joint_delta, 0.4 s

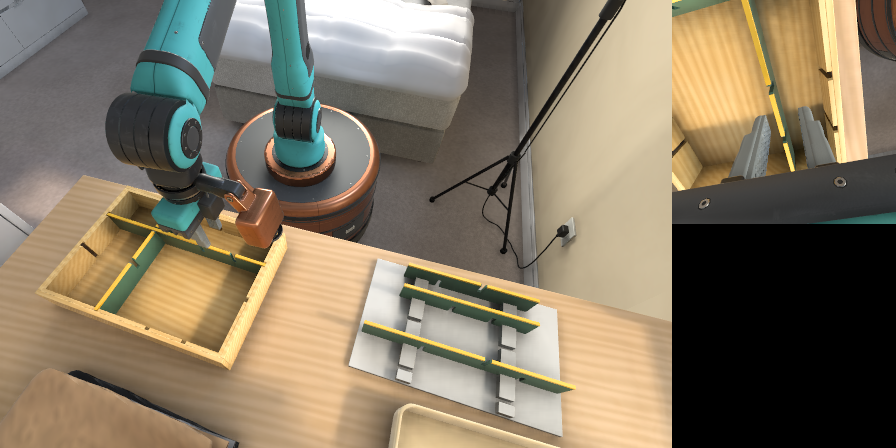R joints 4 1 107 0 72 -82, 657 -38 98, 0 0 -100, -98 21 0, 29. Camera 950 201 616, -55 -4 -84, -11 99 3

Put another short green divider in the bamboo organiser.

R359513482501506636500
